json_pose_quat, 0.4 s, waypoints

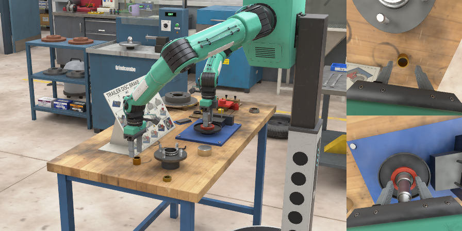R 337 12 60, 0 0 -100, -1 -100 0, 53. L 485 473 50, 0 0 -100, 1 100 0, 54. Base. Camera -407 2125 806, 38 -87 -30, -92 -40 0
{"right": {"position": [0.337, 0.012, 0.060], "rotation": [0.001, 1.000, -0.005, -0.001], "gripper": 0.053}, "left": {"position": [0.485, 0.473, 0.050], "rotation": [0.001, -0.005, -1.000, -0.002], "gripper": 0.054}, "base": [0.000, 0.000, 0.000]}

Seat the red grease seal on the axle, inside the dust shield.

{"right": {"position": [0.338, 0.012, 0.041], "rotation": [0.001, 1.000, -0.005, -0.002]}}
